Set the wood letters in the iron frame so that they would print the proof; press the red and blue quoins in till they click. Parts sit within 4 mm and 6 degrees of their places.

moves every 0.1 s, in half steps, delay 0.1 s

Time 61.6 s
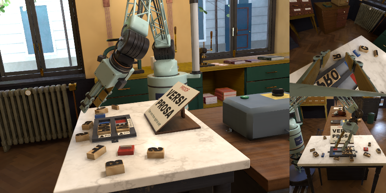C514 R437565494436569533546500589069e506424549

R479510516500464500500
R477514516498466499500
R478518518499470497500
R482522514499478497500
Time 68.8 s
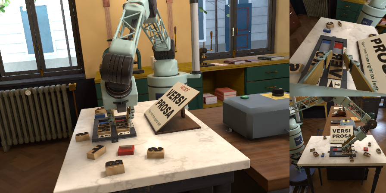C514 R468581487486569571598499520050e500464528

R500502500
hold
hold
hold
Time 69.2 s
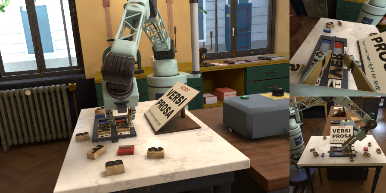C514 R468581487486569571598500519059e500465528

hold
R500478500
R496456498498500499500
R479434488490498497500
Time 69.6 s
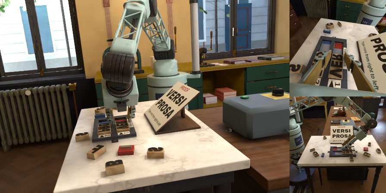C514 R468578487486569571598500519059e500464528

R457430475484496497500
R433440463476496495500
R418462454470494492500
R406482450468492493500
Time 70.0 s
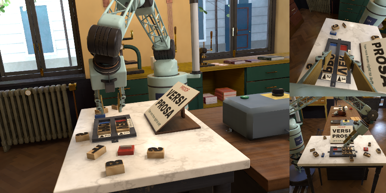C514 R458565481487578561598500522059e496452534

R405498448468492493500
R409512449470492494500
R416524453473494496500
R441532465481496498500
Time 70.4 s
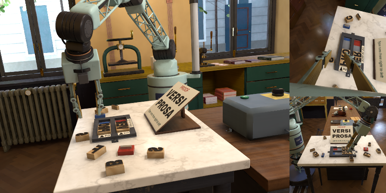C514 R438565470490590542596499527059e484449539

R466532479488496501500
R487524489
R497514496
hold
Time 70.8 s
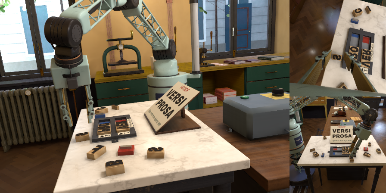C514 R432571466490592537596499528059e479452539

R500502500
hold
hold
R500516500
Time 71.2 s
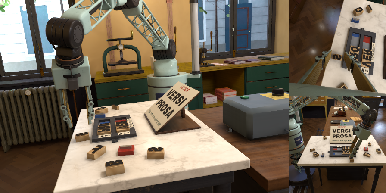C514 R432571466489593536596500529059e479451540

R500530500
R500540500
R502536501500502500500
R502530501
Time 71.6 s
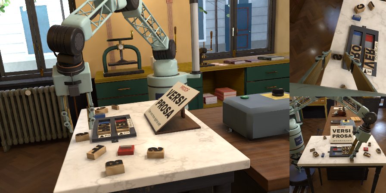C514 R432577466489593536596500528059e479454538

R500522500
R500512500
hold
hold
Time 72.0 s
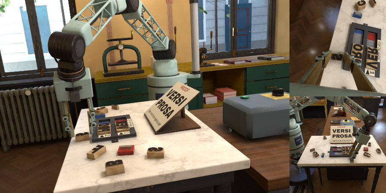C514 R432581466489593536596500528059e478456537

R500498500498500499487
hold
hold
hold
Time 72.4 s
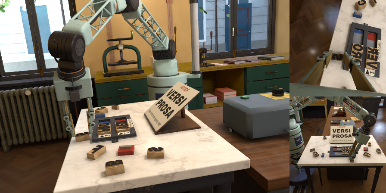C514 R432581466490593536596500528051e478456538

hold
R500500500500500500494
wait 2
R500482500500504500500
R501464503500510500500
R502458505500522500500
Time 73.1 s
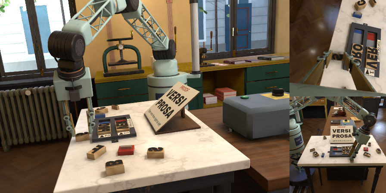C514 R432580466490593536596500527050e478455538

R504466506502532501500
R503474508502536501500
R503478508502538501500
R503482508500538500500
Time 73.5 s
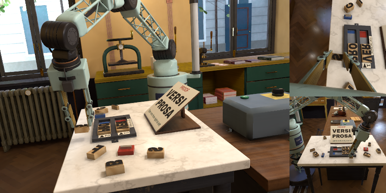C514 R433572467496593537600502506050e476453540

R503486508501538498500
R504486511501538498500
R505490509502538501500
R505490509502538501500
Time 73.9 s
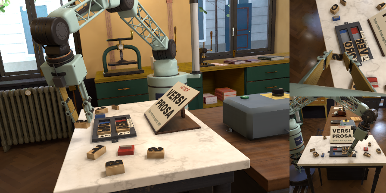C514 R433568470508593536597502474050e471453542

R503492508502538501500
R502492510500538500500
R505494509500538500500
R504494511500538500500
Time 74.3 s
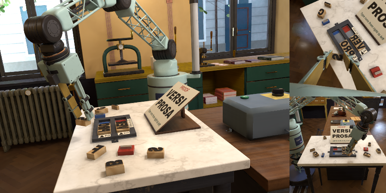C514 R434567471515593534587504451050e468451544

R504494511500538500500
R504494511500538500500
R504494511500538500500
R504496511503538499500
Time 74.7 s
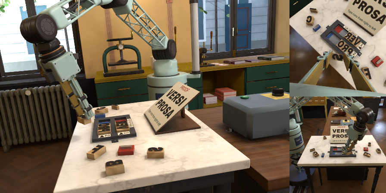C514 R435566473524593529569505428050e465447548

R504494511503538499500
R505494509500538500500
R506496512500538500500
R506498512500538500500
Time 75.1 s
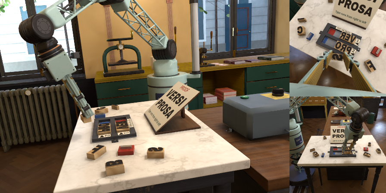C514 R436565476531592522546506411050e462442553

R506498512500538500500
R506494512502538501500
R506496512502538501500
R506498512501536498500
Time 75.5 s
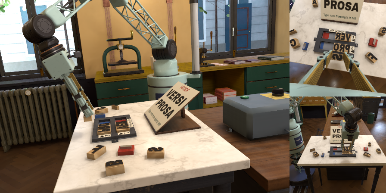C514 R437564478535593513518507402050e461434559

R506500512501536498500
R504498511501538498500
R506498512502538501500
R507498512502538501500
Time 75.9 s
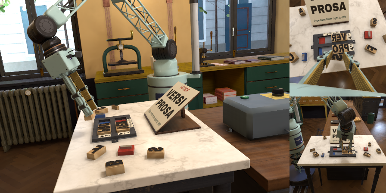C514 R439564481539592503486509401050e460426566

R507498512502538501500
R507500512503536499500
R507500512501536498500
R507502512501538498500
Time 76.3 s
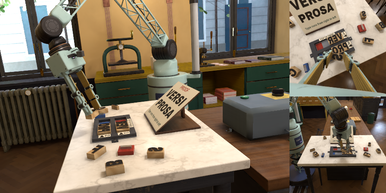C514 R440564483538592494462510408050e461420571

R507500512503538499500
R507500512502536501500
R508502511502536501500
R509502513501538498500
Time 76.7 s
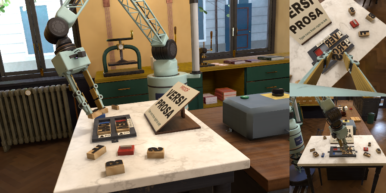C514 R442565486536592484438511423050e462413576

R510504511501538498500
R509504513501538498500
R509504513503538499500
R510506511503536499500
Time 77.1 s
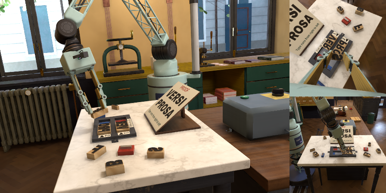C514 R444566489531592475418512444050e465407581

R512506512503536499500
R512510512500536500500
R511512514500534500500
R509518513501524498500
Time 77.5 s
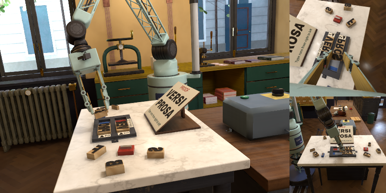C514 R446567491524592468406513469050e469402585

R508520511503514499500
R504516506
R503512504
R500506500500500500500
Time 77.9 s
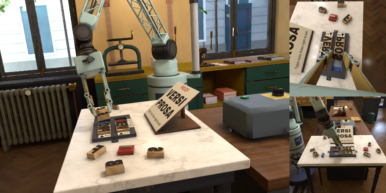C514 R448571494520592466403514481050e470401585

hold
hold
hold
R500510500
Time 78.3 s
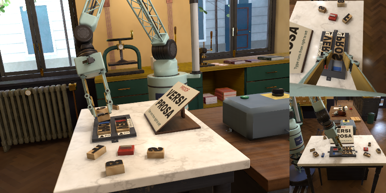C514 R448572494520592466403514481050e470402585

R500520500
R498526499
R498522499
R498514499499500502500
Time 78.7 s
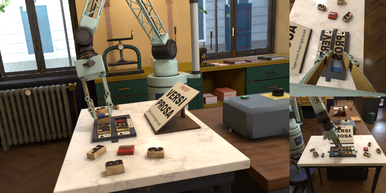C514 R448575494520592466403514481050e469404583

R499510497500500504500
R502512496498500514500
R506516496496500522500
R508512497498500519500
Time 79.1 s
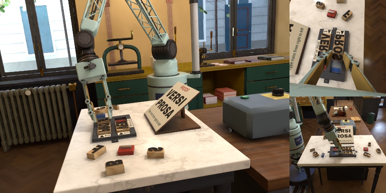C514 R448579493516592465402510481050e470405581

R503506499501500507510
R501504498502500501508
R500502500500500500500
hold
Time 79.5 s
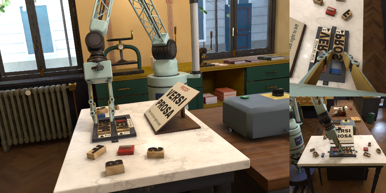C514 R449580493507593463402500482052e475403580

hold
hold
hold
R500482500
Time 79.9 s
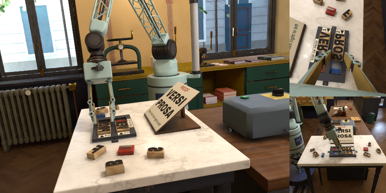C514 R449580493507593463402500482059e475403580

R500462500
R502446501
R500444500
R500454500
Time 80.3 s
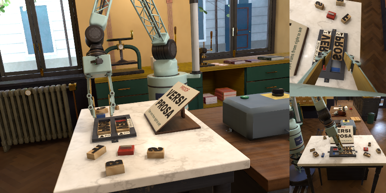C514 R449572493507593463402500482059e477399584

R500470500
R501486498
R500492500
hold
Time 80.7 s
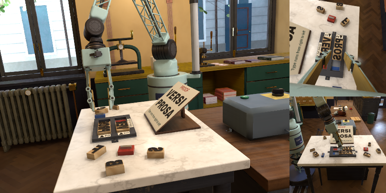C514 R449566493507593463402500482059e479395588

hold
hold
B498503500
B494512500
B488525500
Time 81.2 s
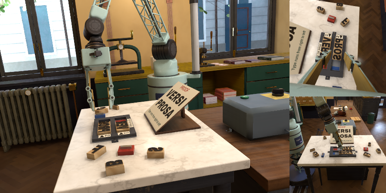C514 R449566493507593463402500482059e480395589

B481538500
B477547500
B475553500
B473554500
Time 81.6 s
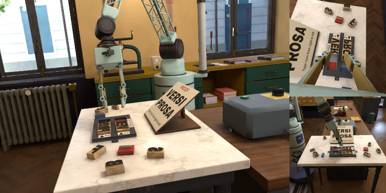C514 R465566496507593463402501482059e495395592

B474552500
B478547500
B481538501
B486526501
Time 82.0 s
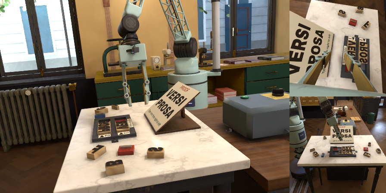C514 R490566500507593463402500482059e520395596

B494513500
hold
hold
hold
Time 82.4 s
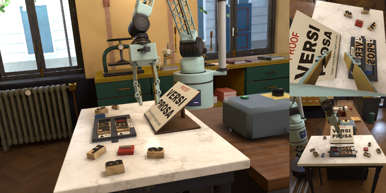C514 R498566502506593463402500482059e528395598

hold
hold
R501498503
R504486515498498499500
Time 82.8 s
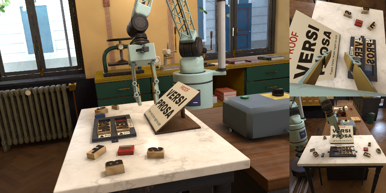C514 R497566502507593463402500482059e528395598

R508476530495496497509
R504476546490494497500
R498486555487492496500
R486494562486490493500
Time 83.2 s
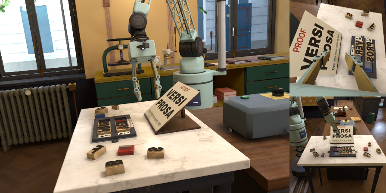C514 R499562510509591459402500478068e528391604

R474498563486488493500
R470504563486486493500
R468508571482484491500
R464512583479484492500
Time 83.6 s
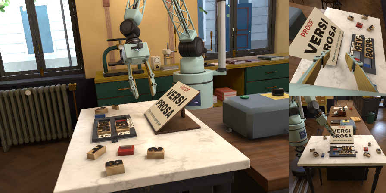C514 R493561523517584449405501470068e520389613

R481518589479484492500
R518522591479484492500
R554524586484486492500
R579524571489490495500
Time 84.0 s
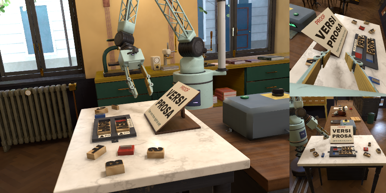C514 R492565542527574438409500460068e504392622

R595522557494492495500
R600522546497492496500
R586520537499494497500
R567518523
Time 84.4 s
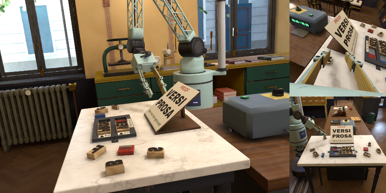C514 R511569555530570435410498456068e501394623

R544514515502496496500
R526512506
R513508502
hold
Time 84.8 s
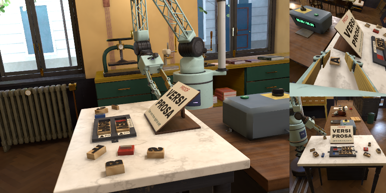C514 R519572557531569435410499456068e501396619

hold
hold
R504514502
R506530505
